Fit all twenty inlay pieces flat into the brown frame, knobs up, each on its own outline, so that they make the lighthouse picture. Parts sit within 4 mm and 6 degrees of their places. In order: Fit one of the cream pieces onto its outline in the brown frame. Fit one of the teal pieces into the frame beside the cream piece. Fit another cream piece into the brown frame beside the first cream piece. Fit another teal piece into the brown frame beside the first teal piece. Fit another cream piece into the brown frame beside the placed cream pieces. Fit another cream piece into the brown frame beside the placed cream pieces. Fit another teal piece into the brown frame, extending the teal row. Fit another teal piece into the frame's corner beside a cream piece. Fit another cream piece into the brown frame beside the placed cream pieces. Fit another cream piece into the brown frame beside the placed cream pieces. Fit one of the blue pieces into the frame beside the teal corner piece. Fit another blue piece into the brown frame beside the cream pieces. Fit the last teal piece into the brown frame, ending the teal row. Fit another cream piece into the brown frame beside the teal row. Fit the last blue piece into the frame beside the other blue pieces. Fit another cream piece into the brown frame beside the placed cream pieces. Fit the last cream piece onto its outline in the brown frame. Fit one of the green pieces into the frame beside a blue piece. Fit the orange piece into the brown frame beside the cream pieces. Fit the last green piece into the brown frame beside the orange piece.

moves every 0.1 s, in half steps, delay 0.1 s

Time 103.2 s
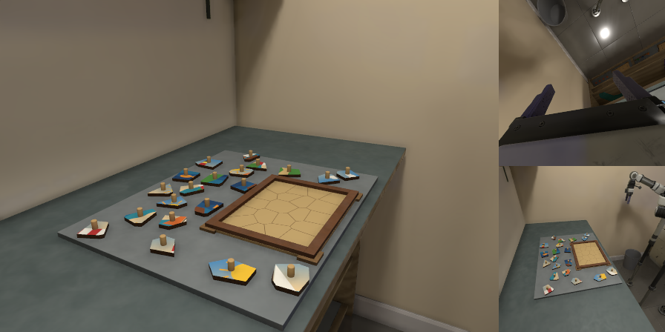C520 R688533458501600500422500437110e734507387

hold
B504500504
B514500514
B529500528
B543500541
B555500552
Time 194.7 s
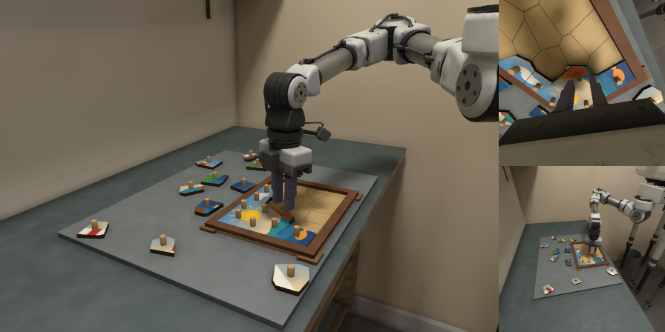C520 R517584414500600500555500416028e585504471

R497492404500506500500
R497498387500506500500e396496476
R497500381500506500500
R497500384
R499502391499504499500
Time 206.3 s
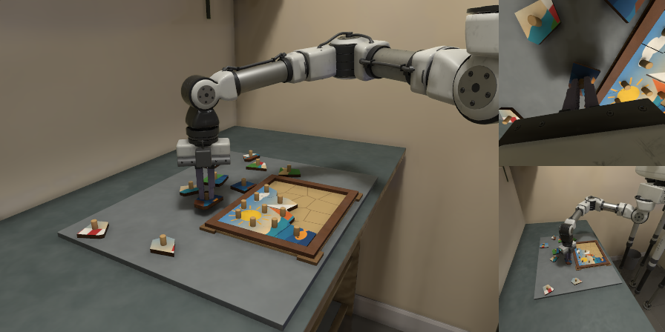C520 R475586432500600500600500509010e559514466

R520464491500528500500
R534480485500536500500
R546492480500540500500e530484509
R553500476500542500500e534484510
R554502474499542499500e533486509
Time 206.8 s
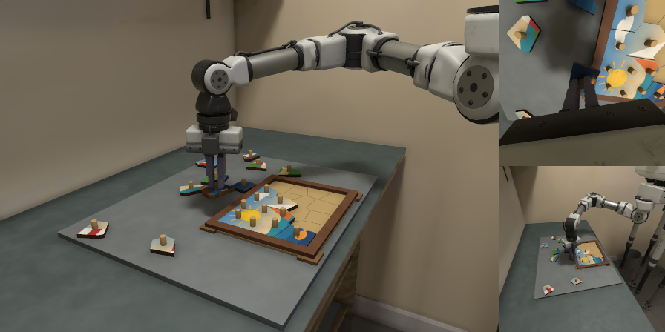C520 R483580428500600501598501482010e564509467

R554500474499542499500
R553500476499542499500
R553500476500542500500
R554500474500542500500
R554500474500544500500e530486503
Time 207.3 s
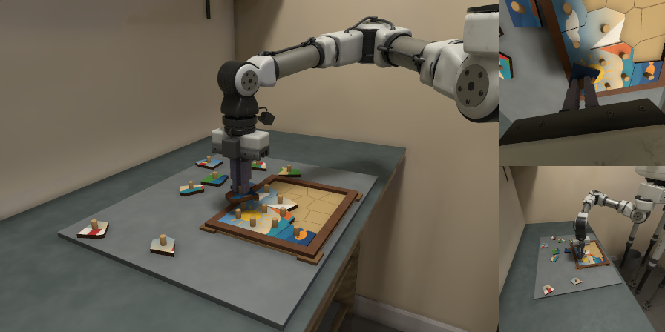C520 R497580422500600500585501448010e572506469

R556500476499544499500
R556500476499542499500
R554500474500542500500
R554500474501542499500
R554500474499542499500e530486501
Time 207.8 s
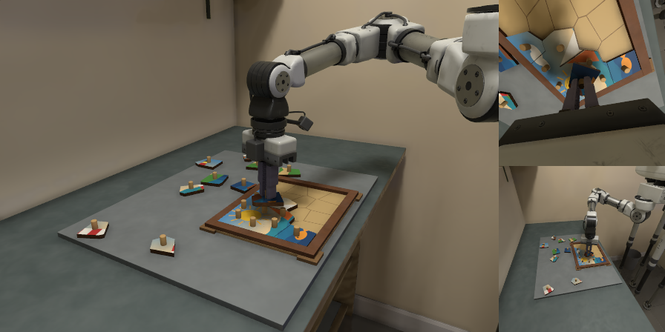C520 R512580415500600501558501418010e582503471

R553500476499542499500
R553502476500542500500
R552502477500542500500
R548502479500542500500
R538504483499542499500
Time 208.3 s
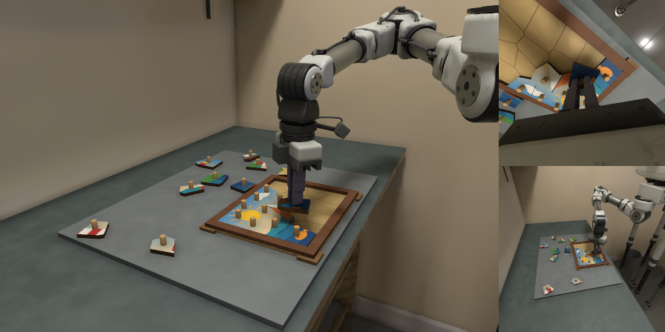C520 R525580410500600501524501403010e589501471

R527510487499538499500
R517518491500526500500
R510522495500514500500e497500500
R504522498500506500500e494502500
R500520500e492510500
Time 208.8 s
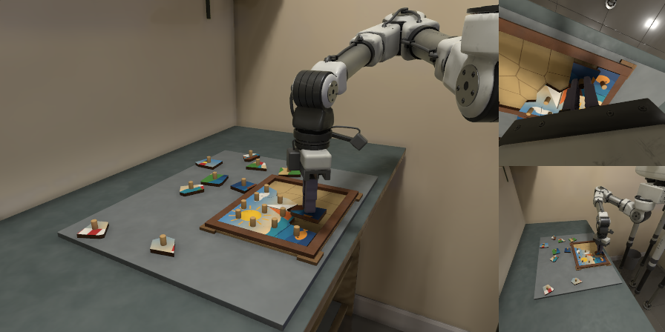C520 R529584408500600500505500400010e590502471

R500516500e496510502
R499512501e494506500
Re496502499
hold
hold
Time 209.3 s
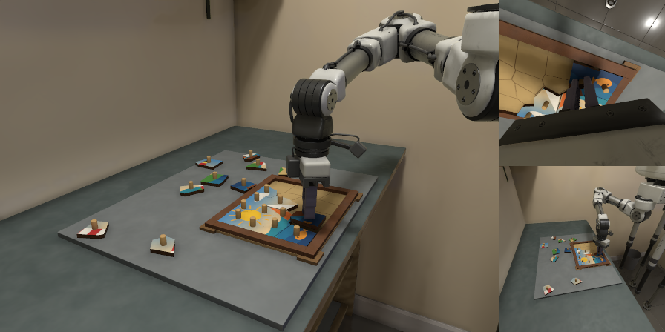C520 R529587408500600500504500400010e589503471

R500504500
R500508500
R500510500500502500500
R500512500
R500512500
R499510499
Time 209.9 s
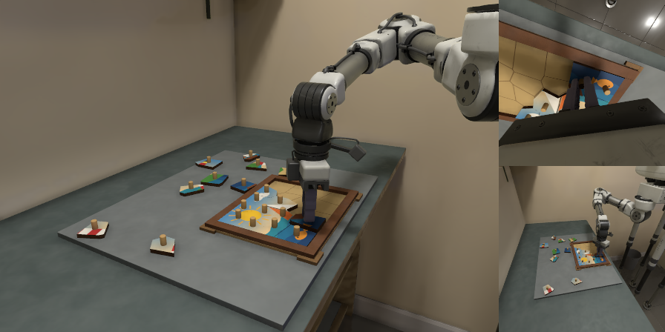C520 R529589408500600500503500400010e588505472

R499508499
hold
R501502499
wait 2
R500502500500500500518
hold
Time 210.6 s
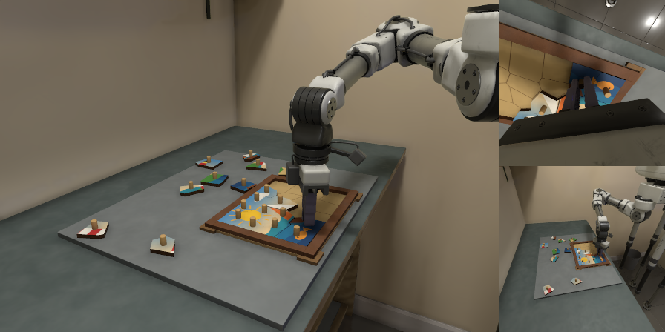C520 R529590408500600500503500400010e588505472

hold
hold
hold
hold
R500496500
R500488500
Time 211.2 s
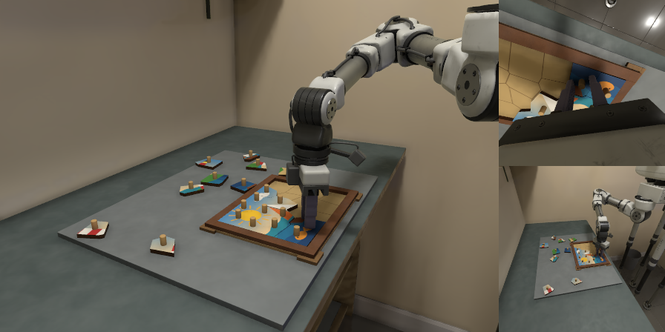C520 R529590408500600500503500400028e588506472

R500478503
R499468504
R495466520
R491472541
R483482570500502500500
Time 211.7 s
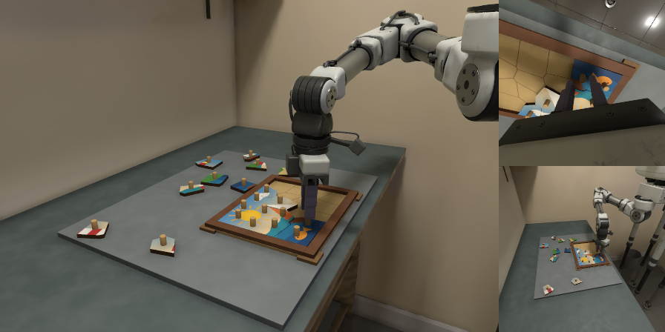C520 R529585409500600500503500400028e590503471

R478492590e548492496
R473498604500504500500
R473500610
R473500612
R473500612500502500500e517508500
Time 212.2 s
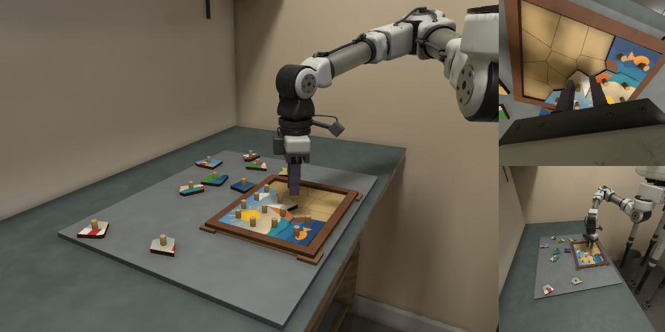C520 R522582434500600500501500400028e603503471

R472500611e506504500
R472500611503504500500e501504501
R472500611e494512503
R472500611501504501500e489512503
R473500610e483510503
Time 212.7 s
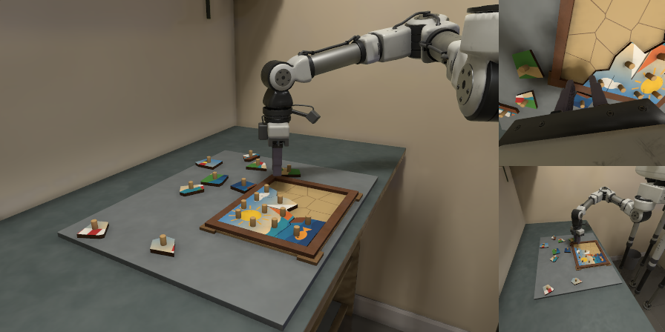C520 R516582459500600500499500400028e603504471

R473500610
R472500611501502499500
R472500611501504499500
R472500611
R472500611501502501500e449514501
